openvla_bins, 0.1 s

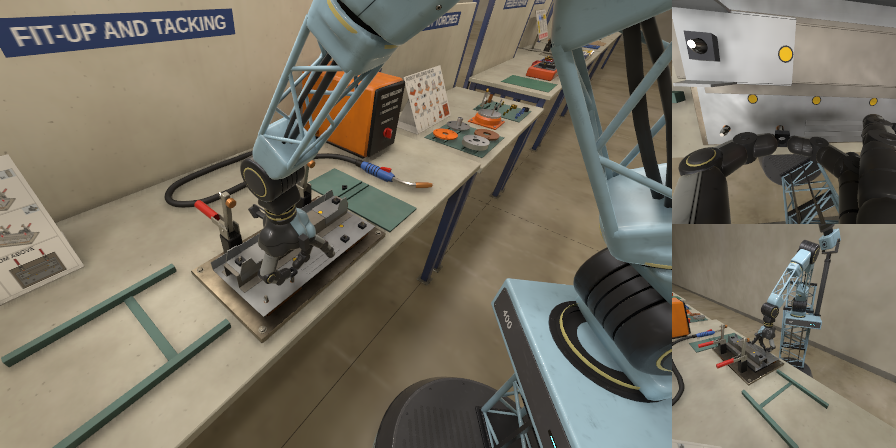R -102 108 720, 2 72 70, 66 -53 53, 11, tips 0 -20 158, 30 108 170, 0 14 160, -30 99 175. Base. Camera 1433, 5 -77 -64

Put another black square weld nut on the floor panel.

128 129 129 124 126 129 0 128 128 128 128 128 128 128 128 128 128 128 128 128 128 128
